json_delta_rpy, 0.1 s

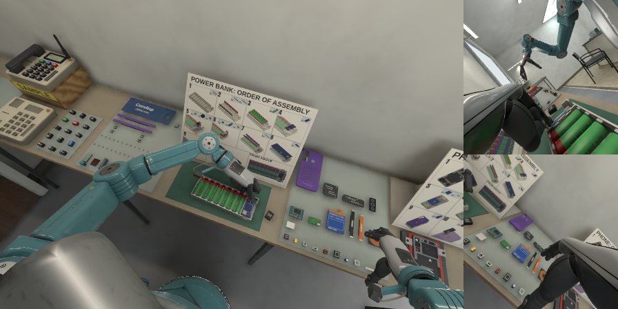R 400 -430 1007, 0 0 -100, 100 0 0, 96, tips 15 -12 123, 21 106 124, 4 106 125. L 493 -95 903, -19 -46 -87, 17 86 -49, 0, tips 21 -44 80, 18 -48 125, 6 -43 75. Base. Camera 202 -95 1620, 50 13 -86, 33 -94 5

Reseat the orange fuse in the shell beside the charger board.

{"left": {"position": {"x": 1.0, "y": -0.1, "z": -5.0}}}
